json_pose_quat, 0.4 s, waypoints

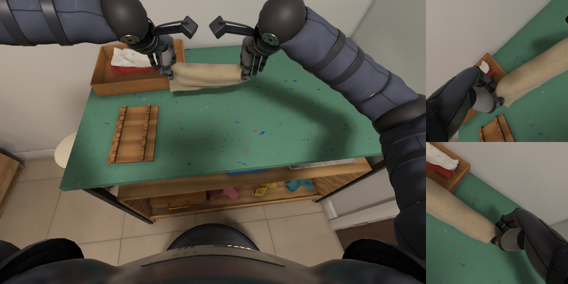R 559 -90 922, 4 3 -100, 100 -1 4, 2, tips 16 41 125, 21 65 125, 4 52 126, -13 53 122, -27 55 110. L 564 119 922, 4 -4 -100, -100 4 -4, 3, tips 15 -35 124, 21 -54 126, 4 -51 125, -12 -47 122, -28 -49 109. Base. Head 0 58. Camera 119 0 1262, 53 0 -85, 0 -100 0
{"right": {"position": [0.559, -0.090, 0.922], "rotation": [0.002, 0.712, 0.702, 0.025], "gripper": 0.002, "thumb": [0.016, 0.041, 0.125], "index": [0.021, 0.065, 0.125], "middle": [0.004, 0.052, 0.126], "ring": [-0.013, 0.053, 0.122], "little": [-0.027, 0.055, 0.110]}, "left": {"position": [0.564, 0.119, 0.922], "rotation": [0.003, -0.692, 0.721, -0.028], "gripper": 0.003, "thumb": [0.015, -0.035, 0.124], "index": [0.021, -0.054, 0.126], "middle": [0.004, -0.051, 0.125], "ring": [-0.012, -0.047, 0.122], "little": [-0.028, -0.049, 0.109]}, "base": [0.000, 0.000, 0.000], "head": [0.002, 1.014]}

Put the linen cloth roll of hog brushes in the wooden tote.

{"right": {"position": [0.650, -0.038, 0.933], "rotation": [0.021, 0.728, 0.685, 0.031], "gripper": 0.000, "thumb": [0.016, 0.048, 0.123], "index": [0.021, 0.063, 0.124], "middle": [0.004, 0.049, 0.125]}, "left": {"position": [0.673, 0.169, 0.932], "rotation": [0.017, -0.648, 0.761, -0.032], "gripper": 0.000, "thumb": [0.015, -0.041, 0.122], "index": [0.020, -0.050, 0.124], "middle": [0.004, -0.050, 0.124], "ring": [-0.012, -0.048, 0.122], "little": [-0.028, -0.050, 0.109]}, "head": [0.003, 1.013]}
